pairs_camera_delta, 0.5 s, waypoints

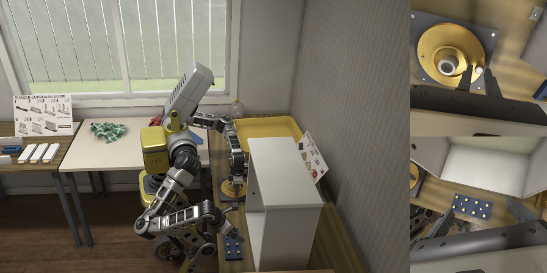R 115 383 1360, 51 53 68, 48 48 -73, 110. L 162 280 1708, 1 83 55, 1 55 -83, 26. Base. Camera 1231, -1 -84 -55

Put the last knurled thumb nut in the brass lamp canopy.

R: position x=+0 y=+0 z=+0 | L: position x=-5 y=-80 z=+50 rotation rx=+1.1 ry=-6.8 rz=-3.7 | base forward=+0 left=+0 turn_left=+0.0
